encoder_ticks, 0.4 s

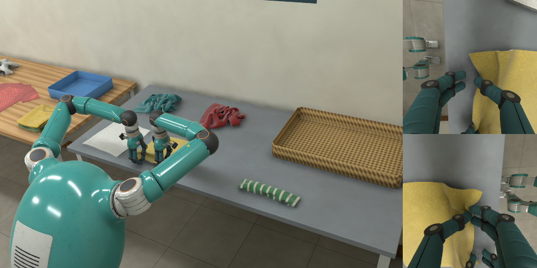R joints 125 57 -80 108 102 -86 -101, 477 -78 36, 0 1 -100, -100 1 0, 0, tips 0 -5 142, 12 8 145, -12 8 145. L joints 130 54 -86 113 -81 81 85, 461 53 26, 6 0 -100, 100 0 6, 14, tips 0 16 146, 12 -15 146, -12 -15 147. Torso joints 332. Base. Camera -638 -1022 1153, 69 45 -56, 49 -87 -10
3474,2702,1133,3278,3203,1068,895,0,0,-5,142,12,8,145,-12,8,145,3523,2667,1072,3328,1126,2972,3019,14,0,16,146,12,-15,146,-12,-15,147,332,0,0,2048

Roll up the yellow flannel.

3486,2703,1143,3269,3217,1053,889,0,0,11,133,12,-7,138,-12,-7,138,3541,2676,1073,3394,1081,2964,3085,34,0,26,145,12,-25,146,-12,-25,147,332,0,0,2048
